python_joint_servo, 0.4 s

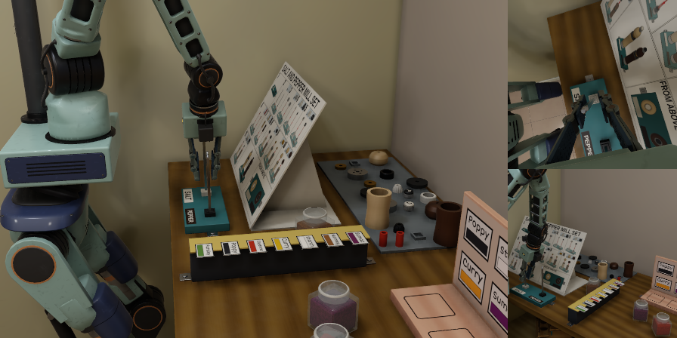R joints 65 35 59 145 -29 21 -74, 302 40 82, 0 34 -94, 100 1 0, 28. Torso joints 374. Base. Camera 235 -1287 599, 13 92 -36, 99 -14 -1
arm.servo_j([1.143, 0.615, 1.026, 2.538, -0.504, 0.366, -1.291])
arm.gripper.move(0.028)
torso.move(0.374)
base.move(0.000, 0.000, 0.000)

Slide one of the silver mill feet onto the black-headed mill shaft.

arm.servo_j([1.566, 0.510, 1.531, 2.509, -0.271, 0.635, -1.380])
arm.gripper.move(0.067)
